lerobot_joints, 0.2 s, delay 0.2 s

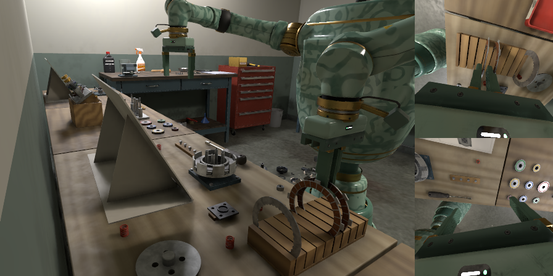R joints 123 58 -112 92 -112 110 -25, 501 -367 261, 0 0 -100, 36 -93 1, 110. L joints 114 44 -125 100 120 -78 -17, 494 259 121, 0 0 -100, 100 2 1, 11. Torso joints 330. Base. Camera 907 526 342, -49 -82 -31, -86 51 2
{"right_j1.pos": 123.3, "right_j2.pos": 58.0, "right_j3.pos": -112.0, "right_j4.pos": 92.1, "right_j5.pos": -112.2, "right_j6.pos": 109.5, "right_j7.pos": -24.8, "right_grip.pos": 100, "left_j1.pos": 114.2, "left_j2.pos": 44.2, "left_j3.pos": -124.8, "left_j4.pos": 99.8, "left_j5.pos": 120.4, "left_j6.pos": -77.7, "left_j7.pos": -16.9, "left_grip.pos": 10, "t1.pos": 330.3, "forward.pos": 0.0, "left.pos": 0.0, "turn_left.pos": 0.0}

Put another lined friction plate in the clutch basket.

{"right_j1.pos": 123.3, "right_j2.pos": 58.0, "right_j3.pos": -112.0, "right_j4.pos": 92.0, "right_j5.pos": -112.2, "right_j6.pos": 109.5, "right_j7.pos": -24.8, "right_grip.pos": 100, "left_j1.pos": 115.0, "left_j2.pos": 43.2, "left_j3.pos": -124.6, "left_j4.pos": 100.1, "left_j5.pos": 121.5, "left_j6.pos": -78.4, "left_j7.pos": -15.7, "left_grip.pos": 0, "t1.pos": 330.3, "forward.pos": 0.0, "left.pos": 0.1, "turn_left.pos": 0.0}
